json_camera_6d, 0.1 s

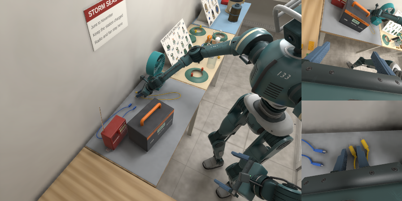R -89 -45 1419, -64 36 68, 29 -71 64, 26. L 277 246 711, -42 -8 90, 60 -77 21, 110. Base. Camera 1053, -1 -67 -74
{"right": {"position": [-0.089, -0.045, 1.419], "rotation": [-0.711, -0.606, -0.356, 0.285, -0.712, 0.642], "gripper": 0.026}, "left": {"position": [0.277, 0.246, 0.711], "rotation": [-0.678, -0.633, -0.374, 0.602, -0.770, 0.213], "gripper": 0.110}, "base": [0.000, 0.000, 0.000]}

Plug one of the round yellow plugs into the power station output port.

{"right": {"position": [-0.090, -0.045, 1.419], "rotation": [-0.711, -0.607, -0.356, 0.286, -0.712, 0.642], "gripper": 0.026}, "left": {"position": [0.277, 0.246, 0.711], "rotation": [-0.678, -0.633, -0.374, 0.602, -0.770, 0.213], "gripper": 0.110}, "base": [0.000, 0.000, 0.000]}
